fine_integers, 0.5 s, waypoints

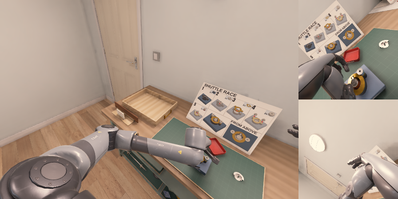R 517 -242 1163, 16 97 16, 98 -17 8, 96, tips 17 -13 122, 29 106 124, 6 107 125, -18 107 121. L 537 -20 884, 0 1 -100, -95 32 1, 20, tips 17 -21 108, 26 -71 109, 6 -44 75, -13 -40 67. Camera 126 44 1440, 71 41 -57, 50 -87 0
51701,-24156,116293,-11664,-10719,-14699,9600,1685,-1261,12197,2905,10595,12350,560,10687,12460,-1797,10678,12109,53652,-2048,88374,-18223,25520,169,1969,1740,-2140,10782,2619,-7114,10887,560,-4404,7487,-1310,-4016,6673

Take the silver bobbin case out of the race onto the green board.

51689,-24164,116304,-11662,-10722,-14697,9600,1683,-1259,12197,2905,10594,12350,560,10685,12460,-1797,10676,12109,53361,-2109,85227,-18212,25521,148,1986,1771,-2129,10730,2622,-7133,10949,560,-4404,7539,-1312,-4036,6728
